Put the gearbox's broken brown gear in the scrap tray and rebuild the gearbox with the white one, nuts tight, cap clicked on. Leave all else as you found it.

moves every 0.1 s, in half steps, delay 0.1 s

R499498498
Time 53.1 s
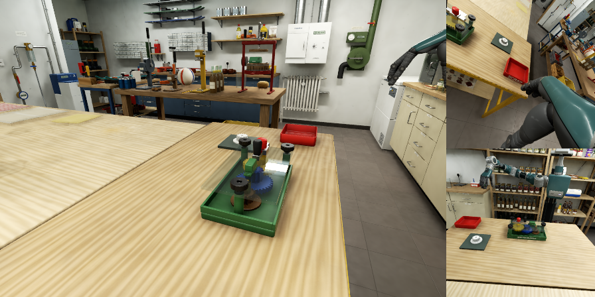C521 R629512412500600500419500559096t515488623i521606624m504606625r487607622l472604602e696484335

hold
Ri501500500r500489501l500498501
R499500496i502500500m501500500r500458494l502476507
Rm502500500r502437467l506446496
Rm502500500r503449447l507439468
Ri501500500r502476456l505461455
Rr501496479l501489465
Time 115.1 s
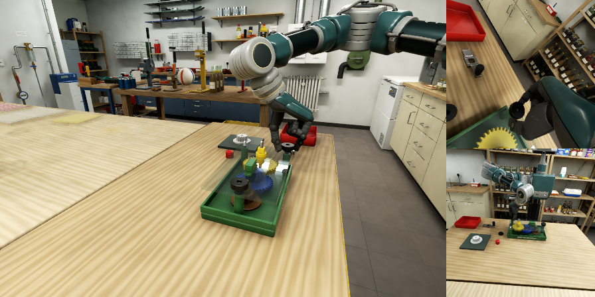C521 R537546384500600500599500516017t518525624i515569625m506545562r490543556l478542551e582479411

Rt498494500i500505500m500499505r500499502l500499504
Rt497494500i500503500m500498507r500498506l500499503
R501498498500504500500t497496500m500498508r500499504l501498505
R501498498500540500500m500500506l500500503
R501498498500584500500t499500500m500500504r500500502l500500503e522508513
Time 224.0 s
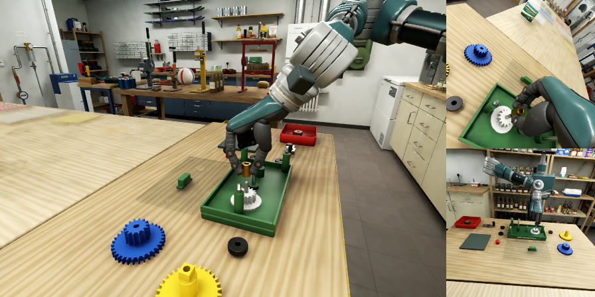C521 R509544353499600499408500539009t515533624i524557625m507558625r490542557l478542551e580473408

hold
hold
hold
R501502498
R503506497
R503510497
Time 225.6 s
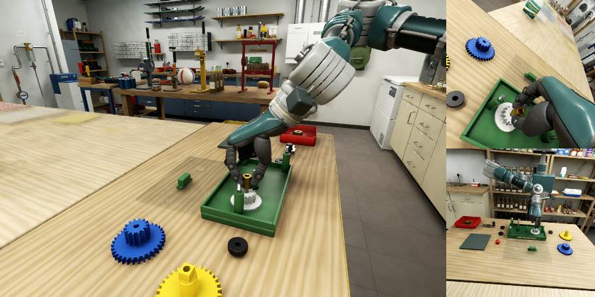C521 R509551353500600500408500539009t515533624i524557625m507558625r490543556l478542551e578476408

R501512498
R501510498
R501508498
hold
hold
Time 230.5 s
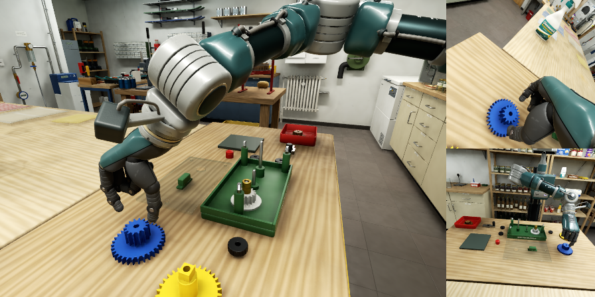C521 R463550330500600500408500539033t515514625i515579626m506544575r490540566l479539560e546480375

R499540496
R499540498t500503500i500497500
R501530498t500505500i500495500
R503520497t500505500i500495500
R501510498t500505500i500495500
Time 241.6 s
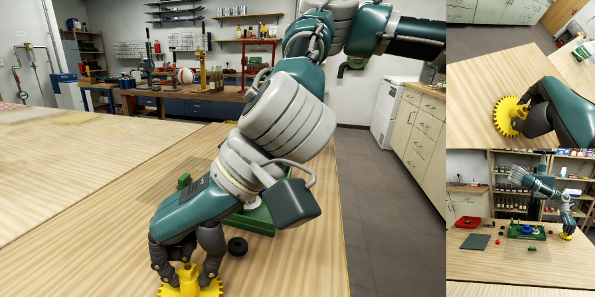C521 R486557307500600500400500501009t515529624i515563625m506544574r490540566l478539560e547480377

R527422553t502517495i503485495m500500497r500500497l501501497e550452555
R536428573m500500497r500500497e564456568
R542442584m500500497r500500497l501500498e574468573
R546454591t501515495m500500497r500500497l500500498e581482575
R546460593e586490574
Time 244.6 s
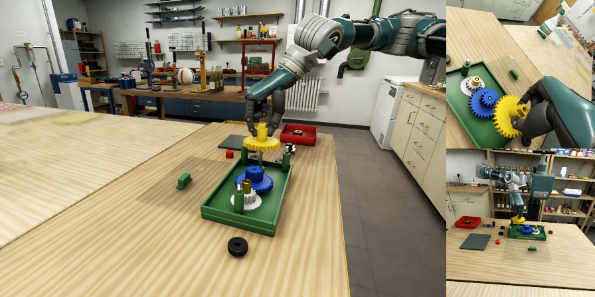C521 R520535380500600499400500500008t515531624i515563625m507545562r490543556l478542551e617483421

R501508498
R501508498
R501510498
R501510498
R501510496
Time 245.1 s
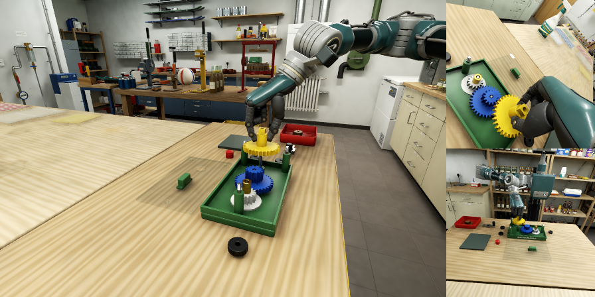C521 R521538380500600499400500500008t516531624i515563625m507545562r490543556l478542551e617484421

R501510496
R501510498
R499510498e502496499
R499510498
R501508498
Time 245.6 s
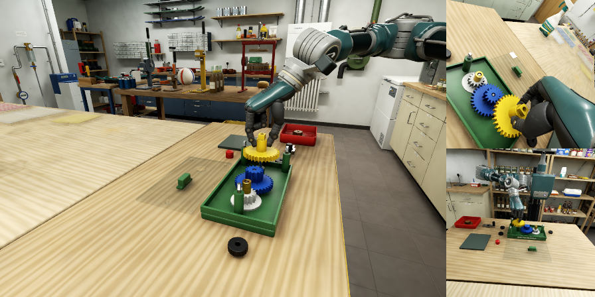C521 R520542380500600499400500500008t516531624i515563625m507545562r490543556l478542551e617484421

R501510498
R501510498
R501510498
R501510498
R501510498
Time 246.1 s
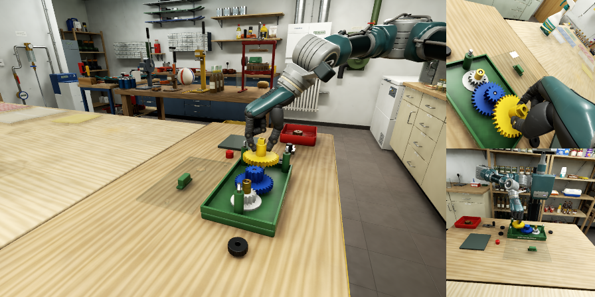C521 R520544380500600499400500500008t516531624i515563625m507545562r490543556l478542551e616485421

R501510496t500516495
R501510496
R501510498
R501510498
R499510498
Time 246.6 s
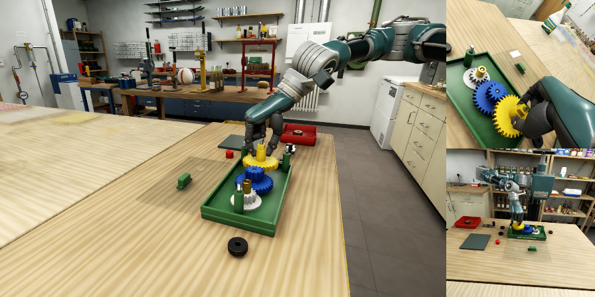C521 R521548380500600500400500500008t515531624i515563625m507545562r490543556l478542551e616486421

R499510498
R501508498
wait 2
Rt500508498i501492498
R499500498t500501500i500499500
Rt500499500i500501500
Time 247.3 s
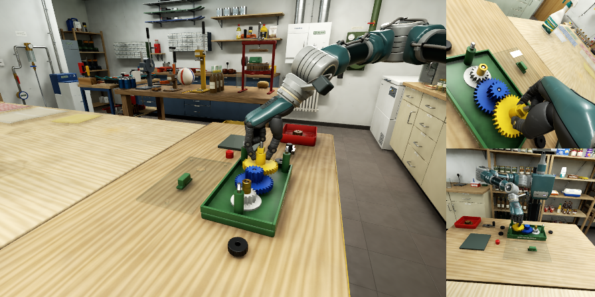C521 R520550380500600500400500500008t515531624i515563625m507545562r490543556l478542551e616487421

Rt500499500i500502500
Rt500499500i500502500
Rt500498500i500503500
Rt500493500i500506500m500499504r500498504l500499503
Rt500493500i500506500m500499506
Rm500500506r500498507l501498506
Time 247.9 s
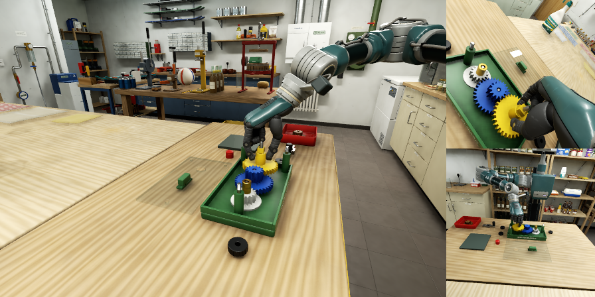C521 R520550380500600500400500500015t515526624i515567625m507545563r490543557l478541551e615487421

R503496497i500502500m500500506
R503476495i500501500l500500503
R499454496t501498500i500503500m499500505r500500502l500500502
R491436496502496499500t501495500i500506500m499500505r500500502l500500502
R476432494502490499500t500496500i500505500m500500503r500500502
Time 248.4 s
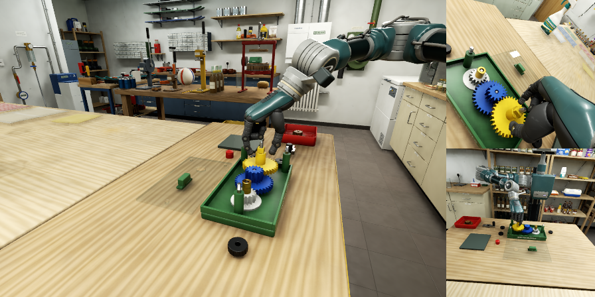C521 R520545380500600499400500500022t515521624i515572625m506544572r490541564l478540557e616485421

R442456491500472500500e454474492
R410490489500452500500e422484488
R395514489500438500500e405504485
R397524489500432500500
R402528489501432502500
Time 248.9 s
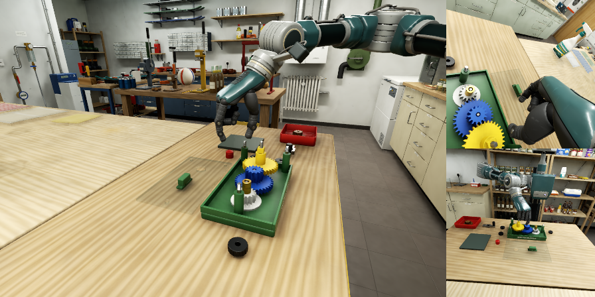C521 R502537378501600500406501467029t515517624i515577625m506544575r490541565l478539559e600481418

R408534488501430502500
R418538489501428502500
R433540489499432502500
R455538494499446502500e420542443
R476534496501462504500e440526456
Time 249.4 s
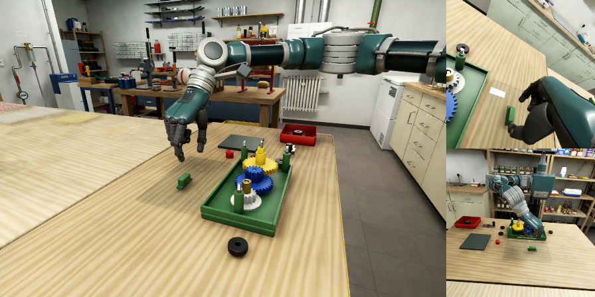C521 R479547376501600500445500417029t515517624i515577625m506544575r490541565l478539559e570495406

R491518498501480502500
hold
R502498499502500501500
hold
hold
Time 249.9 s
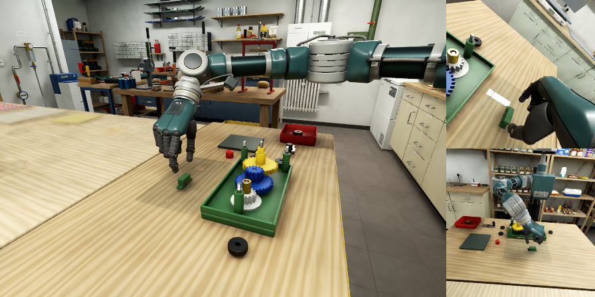C521 R475551375500600500461500408029t515517624i515577625m506544575r490541565l478539559e562498400

R502522499500498500500
R504542499500496500500t500504500i500498500
R504546499500496500500t500506500i500496500
R503534497i500496500
R503520497t500504500i500496500
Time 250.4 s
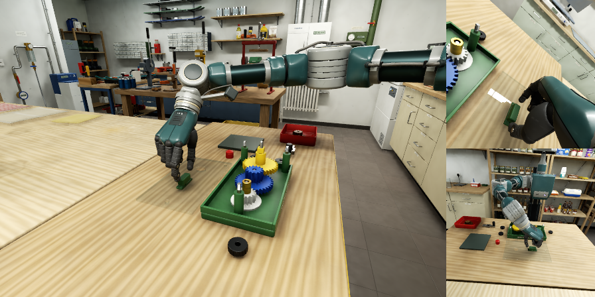C521 R475558376500600500463500407025t515520624i515576625m506544575r490541565l478539559e562502399

Rt500503500i500496500
Rt500503500i500499500
Rt500503500i500501500
Ri500497500
Rt501510498i501487498m500500497r500500499l501500499
Rt501518495i502479495r500500497l501500497
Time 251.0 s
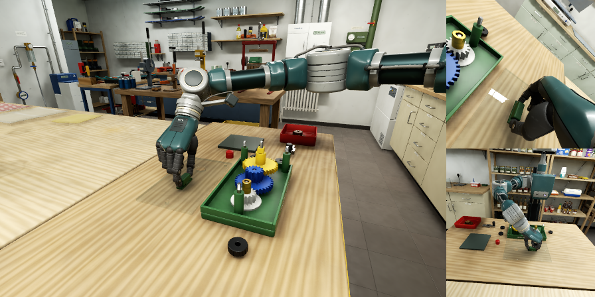C521 R476561376500600500463500407019t515525624i515573625m506544575r490541565l478539559e562503399

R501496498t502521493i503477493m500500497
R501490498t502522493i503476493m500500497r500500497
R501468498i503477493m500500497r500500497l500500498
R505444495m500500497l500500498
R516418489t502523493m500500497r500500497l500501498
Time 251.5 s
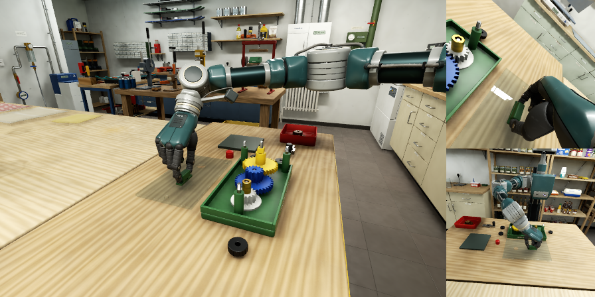C521 R475557376500600500463500407017t515525624i515570625m507544569r490541561l479539555e562502400

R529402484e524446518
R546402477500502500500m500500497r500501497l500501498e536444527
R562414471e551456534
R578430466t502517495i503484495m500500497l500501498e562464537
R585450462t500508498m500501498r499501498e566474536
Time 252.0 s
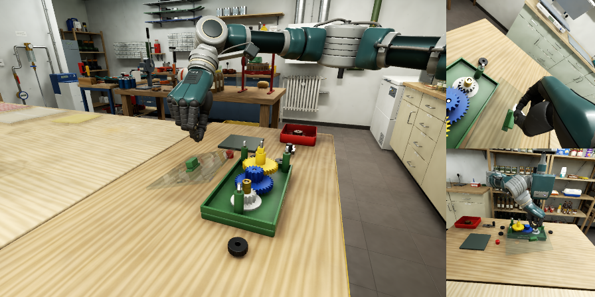C521 R487533371499600500462500408000t517542620i517553620m507544565r490541558l479541552e572490407

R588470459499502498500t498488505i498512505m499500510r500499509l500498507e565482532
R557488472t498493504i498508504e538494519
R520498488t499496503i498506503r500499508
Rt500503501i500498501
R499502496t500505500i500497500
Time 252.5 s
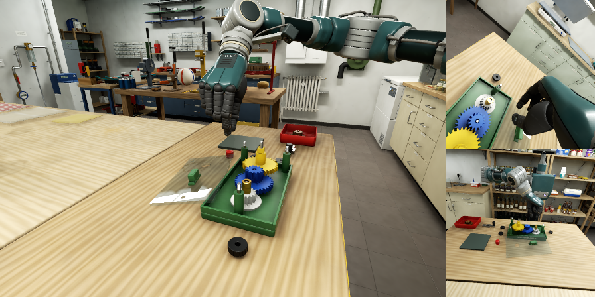C521 R501528365500600500461500408001t515536624i516562625m506544574r490540566l478539559e585485413

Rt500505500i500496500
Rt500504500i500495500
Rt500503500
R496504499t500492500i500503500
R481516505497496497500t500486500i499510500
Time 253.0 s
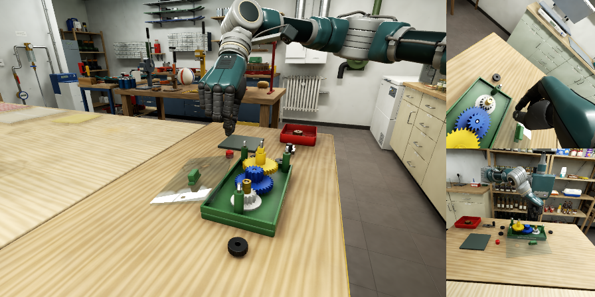C521 R501528365500600499461499408000t515542624i516556626m506544575r490540566l478539559e585485413

R462532512495492491500t500481500i499515500
R442550522494488487500t500481500i499518500
R430558525494484487500
R432556525492484488500
R443548520494486487500t500497500
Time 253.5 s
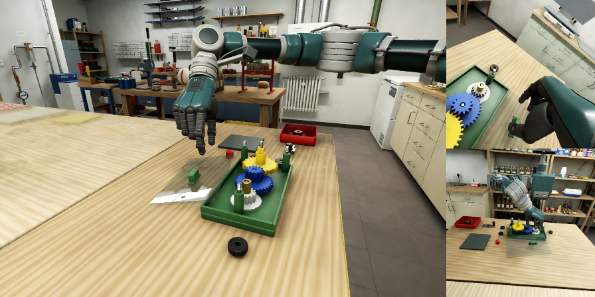C521 R488540370510599495471498404027t515518624i515576625m506544575r490540566l478539559e570492406

R459536515497490488500
R472524510498492492500
R487510506
hold
R504498499
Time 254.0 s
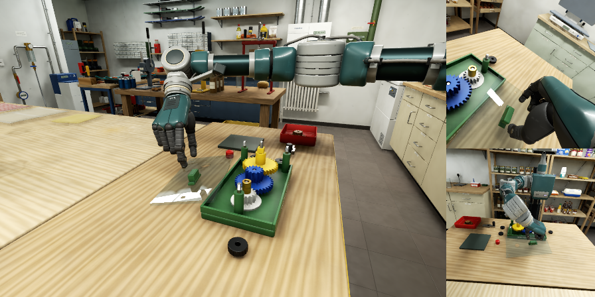C521 R479547373518598492478496403029t515516624i515577625m506544575r490540566l478539559e552499389

hold
R503504495
R506516492
R510526491502502501500e508506512
R511530493
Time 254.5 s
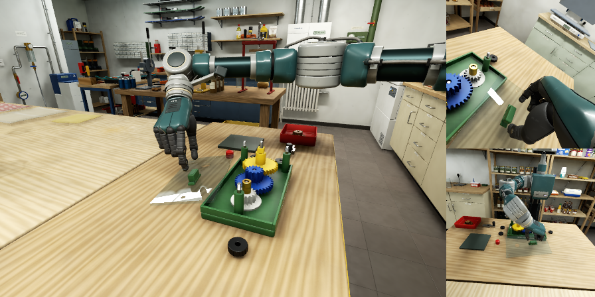C521 R480550373518598493478497403029t515516624i515577625m506544575r490540566l478539559e553500390

R509528495
R507526496
R505516496t500505500i500496500
R503508497t500506500i500495500
R503502497i500495500
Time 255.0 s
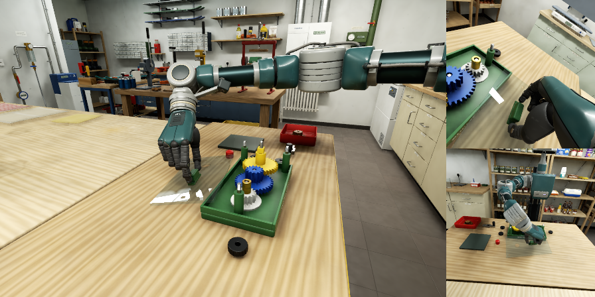C521 R481556372517598493477497403026t515519624i515576625m506544575r490540566l478539559e555502392

Rt500505500i500495500
Rt500504500i500495500
Rt500504500i500499500
R501500498t500501499i500497499
Rt501510497i501488497m500500498r500500498l501500499
Rt501518495i502479495m500500497r500500497l501501497
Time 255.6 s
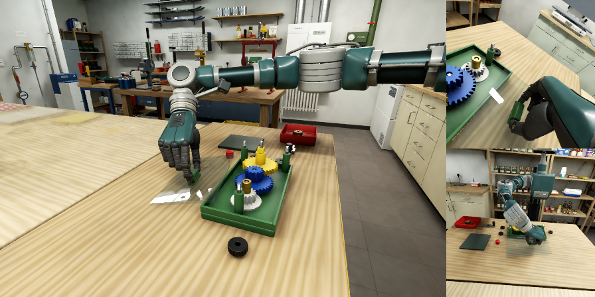C521 R481556372517598493477497403019t515524625i515573626m506544575r490540566l478539559e555502392

R503498497t502522494i503477494
R503494497t502522494m500500497r500500497l501500497
R503488497t502523494m500500497r500500497l501500498
R503472495m500500497l500500498
R505450495502502501500t502523493m500500497r500500497l500500498
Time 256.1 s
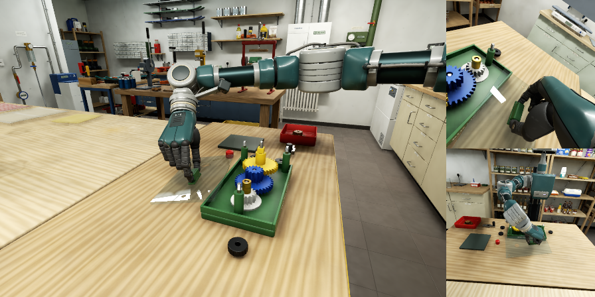C521 R481556373517598493477497403017t515524624i516570625m506544570r490540562l479539555e555502392

R512426492504504505500
R526412489504506507500m500500497r500501497l500501498e542450538
R545412482505510509500e560446552
R561422473505512511500m501500497r500501498l500501498e576456558
R574436467505510511500e581466555
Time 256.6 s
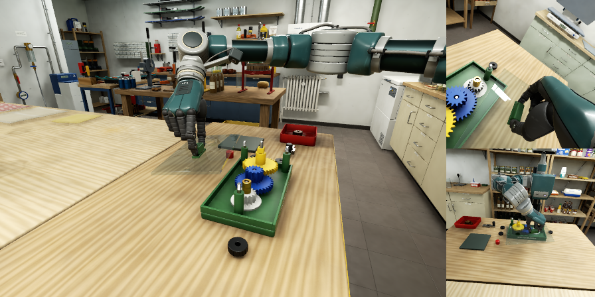C521 R486537370512599495472499404017t515525624i516570625m506544566r490541558l479540553e565492402

R581454463505510509500t503522493m500501498r500501499l500501499e583474548
R586476460505510509500e582484542
R583498463505510509500e576496535
R562520471504506507500r499501499e559506525
R540536481501504504500e533512514
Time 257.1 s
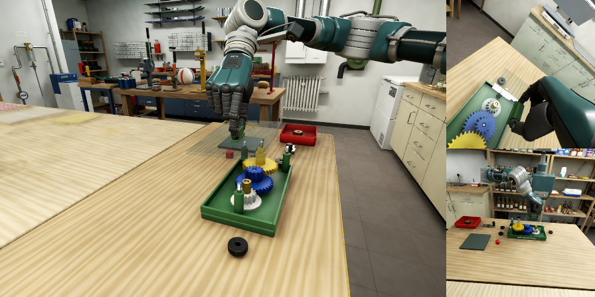C521 R507528362501600499463500407017t516525624i516570625m506545563r490542557l478542551e588485415

R518540489
R505532495
R501516498
hold
hold
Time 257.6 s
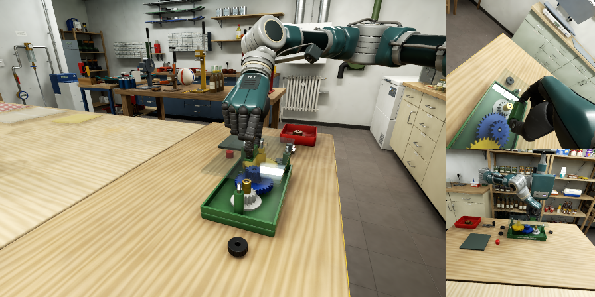C521 R512537360500600500461500408017t516525624i516570625m506545563r490542556l478542551e593488417

R501498496502500499500
hold
hold
hold
R501502498502500501500
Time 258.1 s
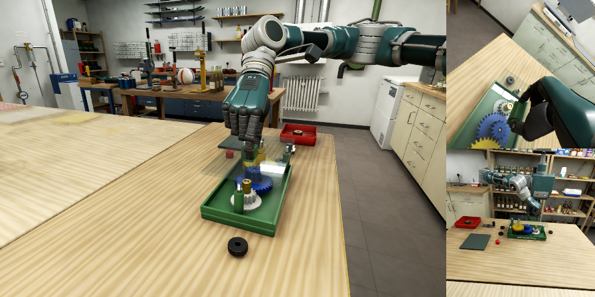C521 R512537360500600500461500408017t516525624i516570625m506545563r490542556l478542551e592488417

R499506496505500503500
R501508496
R503508495
R503508497
R501506498
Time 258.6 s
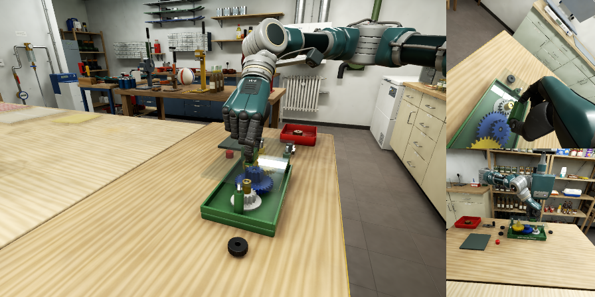C521 R512539359499600502461501408017t516525624i516570625m506545563r490542556l478542551e592489417

R499504496
R498502499
R496500501
R500500500
R503500497
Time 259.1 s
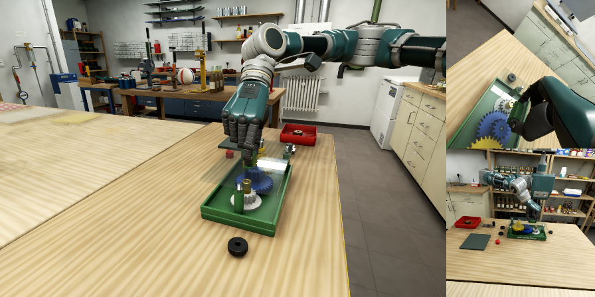C521 R512540360499600502461501408017t516525624i516570625m506545563r490542556l478542551e592489417

R505502496
R505502495
R503502495
R501504498
R499506498
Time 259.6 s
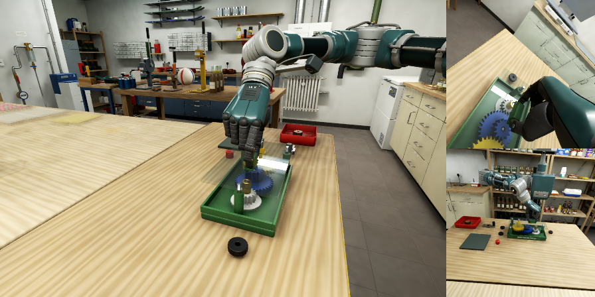C521 R512541359499600502461501408017t516525624i515570625m506545563r490542556l478542551e592490417

R498508499
R499506498
hold
R503500497
R505500495
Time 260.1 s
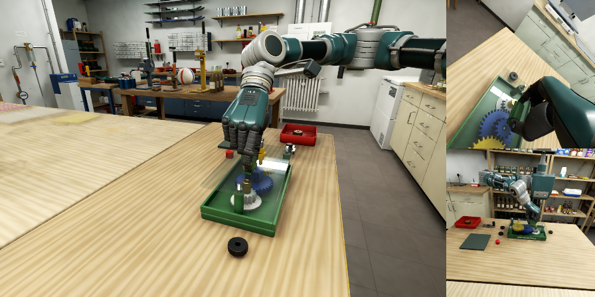C521 R512543360499600502461501408017t516525624i515570625m506545563r490542556l478542551e592491417

R503500495
R499500496
R499502498
R501504498t501522494i503478493m500500499r500501500
R501504498
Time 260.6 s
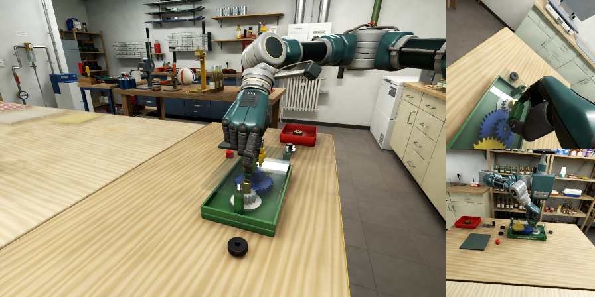C521 R512544359499600502461501408017t516525624i515570625m506545563r490542556l478542551e592491417

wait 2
R501502498500500500500t500516496i501484496
Rt500505499i500495499
Rt500499500i500501500
Rt500499500i501501500
Rt500498500i500502500
R501500498t500498500i500502500
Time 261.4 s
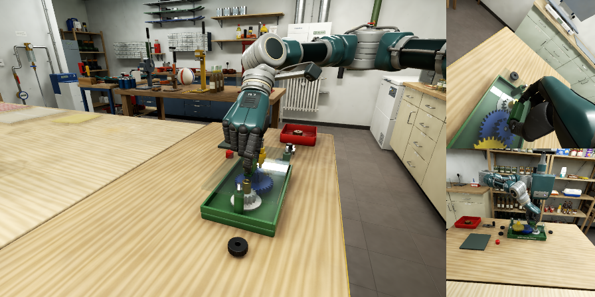C521 R512545359498600502461501408020t516523624i515572625m506545562r490543556l478542551e592492417

Rt500493500i500506500m500499502r500499502l500499501
Rt500494500m500499506r500498503l501498503
Rm500500507r500497504l501498505
R501494498t499500500i500499500m500500506r500499506
R501476498t500501500m500500506e499486498
